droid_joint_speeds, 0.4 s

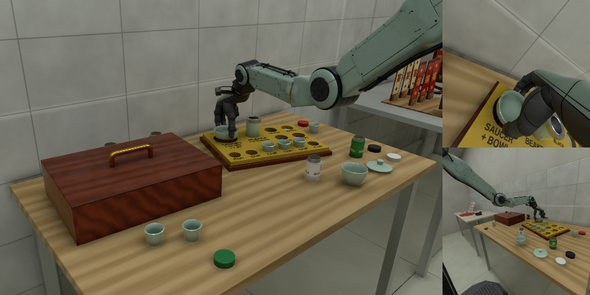R joints 11 41 50 -9 -54 15, 828 -150 70, 1 0 -100, 92 -39 1, 81, tips 19 6 148, 31 106 150, 8 107 150, -14 51 67. Torso joints 697. Base. Camera -96 771 555, 66 -64 -40, -69 -72 3

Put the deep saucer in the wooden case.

[-0.02, -0.01, -0.01, -0.04, 0.02, 0.03, 0.43, 0.000, 0.000, 0.000, 0.000, 0.000, 0.000, 0.000, 0.000, 0.000, 0.000, 0.000, 0.000, 0.000, 0.000, 0.000, 0.000]
